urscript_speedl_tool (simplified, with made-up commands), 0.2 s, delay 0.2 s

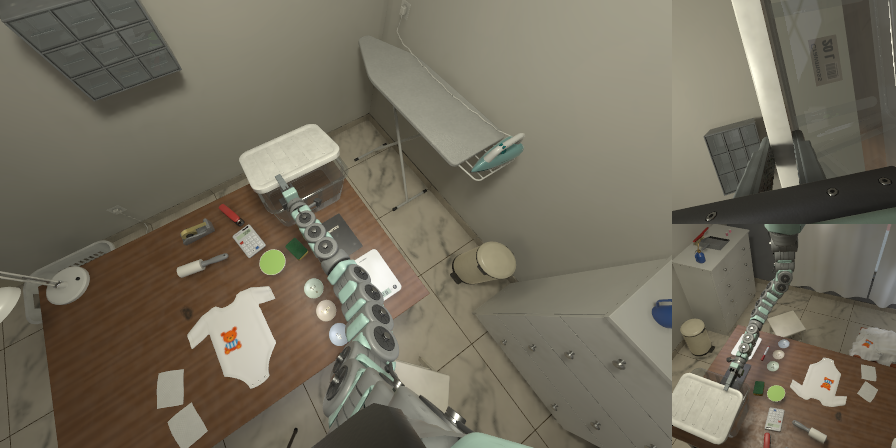R -223 772 486, -51 22 83, 12 97 -19, 23. Base. Head -31 69. Camera 1833, 0 93 36, 100 0 0

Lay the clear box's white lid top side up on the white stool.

speedl(in_tool([-0.001, -0.019, -0.003, 0.18, -0.01, 0.01]), a=5)
rq_move(255)
set_base([0.000, 0.000, 0.00])
set_head([0.00, 0.00])
